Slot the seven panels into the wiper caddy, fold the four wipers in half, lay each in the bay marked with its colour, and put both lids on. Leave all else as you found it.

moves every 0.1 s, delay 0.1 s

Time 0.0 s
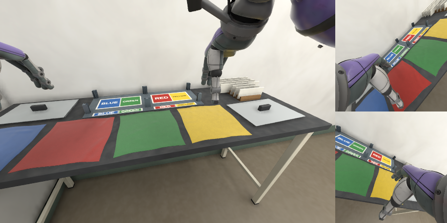C532 R528533327500600500508500600096t515488623i521606624m504606625r487607622e592509274 L419534319500600500492500400096t515512623i521394624m504394625r488393622e380532249 E505532

hold
B502499501
B508495503
B517491507
B526486511
B534482515
B541477518
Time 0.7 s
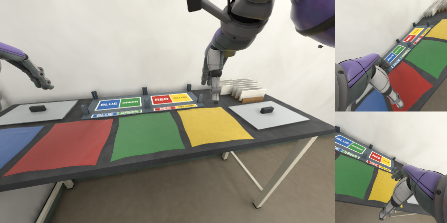C532 R528533327500600500508500600096t515488623i521606624m504606625r487607622e593509274 L419533319500600500492500400096t515512623i521394624m504394625r488393622e380532250 E505532

B548474520
B553471522
B557469525
B561467527
B564466528
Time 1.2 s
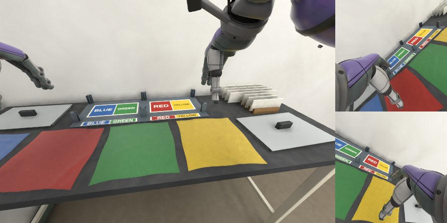C532 R528533327500600500508500600096t515488623i521606624m504606625r487607622e593509274 L419534319500600500492500400096t515512623i521394624m504394625r488393622e380532249 E505532

B565465527
B564466527
B563466527
B561468526
B557469525
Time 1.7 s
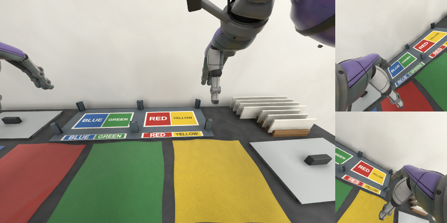C532 R528533327500600500508500600096t515488623i521606624m504606625r487607622e592509274 L419533319500600500492500400096t515512623i521394624m504394625r488393622e379532249 E505532

B551472522
B546475520
B540479517
B532483514
B523487510
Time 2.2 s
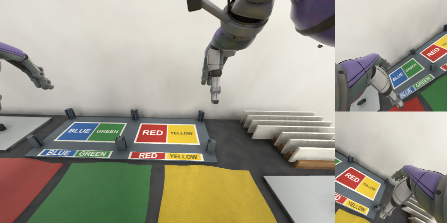C532 R528533327500600500508500600096t515488623i521606624m504606625r487607622e592509274 L419533319500600500492500400096t515512623i521394624m504394625r488393622e379532249 E505532

B515491506
hold
hold
hold
hold
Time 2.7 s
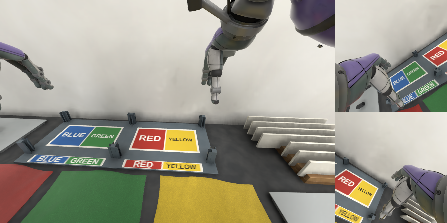C532 R528533327500600500508500600096t515488623i521606624m504606625r487607622e592509274 L419533319500600500492500400096t515512623i521394624m504394625r488393622e379532249 E505532

hold
hold
hold
hold
E493503
E471511
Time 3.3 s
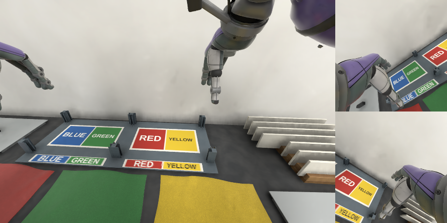C532 R528533327500600500508500600096t515488623i521606624m504606625r487607622e592509274 L419534319500600500492500400096t515512623i521394624m504394625r488393622e380532249 E505532

E441523
E416533
E410535
E428528
hold
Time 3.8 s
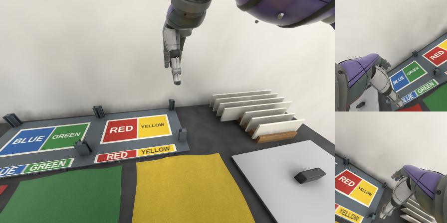C538 R499531331500600500480500598096t515488623i521606624m504606625r487607622e576507298 L397531292500600500520500402096t515512623i521394624m504394625r488393622e378530215 E489538

hold
hold
hold
hold
hold
hold
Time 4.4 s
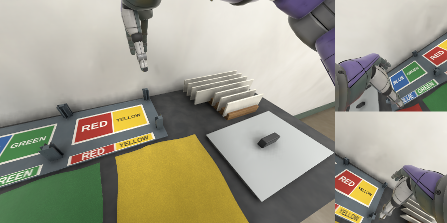C541 R484530329500600500465500594096t515488623i521606624m504606625r487607622e564505309 L388530276500600500535500406096t515512623i521394624m504394625r488393622e382528197 E480541

R504501501t500505501i500495501m500494500r500495500
R509502501t500511501i500489501m500489500r500489500
R516503502t500511501i500488501m500488500r500488500
R521504503t500512500i500488500m500488500r500488500
R527506505t500512500i500489500m500488500r500488500
R532507505t500512500i500489500m500488500r500488500
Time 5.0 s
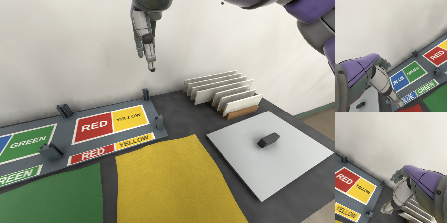C541 R490531330500600500465500594076t515501624i521591626m504593625r488593622e570507308 L388530276500600500535500406096t515512623i521394624m504394625r488393622e382528197 E480541

R536508505500499500500t500512500i500489500m500488500r500488500
R537508505t500511500i500489500m500488500r500488500e534511488
R537508506t500510500i500488500m500488500r500488500e533510486
R537508506t500509500i500487500m500488500r500488500e533510484
R537510506t500509500i500494500r500493500
